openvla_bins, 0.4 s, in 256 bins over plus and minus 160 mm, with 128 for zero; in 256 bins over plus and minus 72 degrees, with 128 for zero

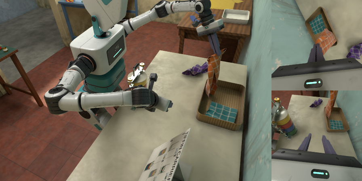R 133 55 869, 45 12 89, 82 34 -46, 49. L 443 -202 1020, 41 87 27, -55 0 84, 3. Base. Camera 855, -6 -75 -66

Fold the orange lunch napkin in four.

128 128 128 128 128 128 98 128 128 128 128 128 128 0 128 128 128
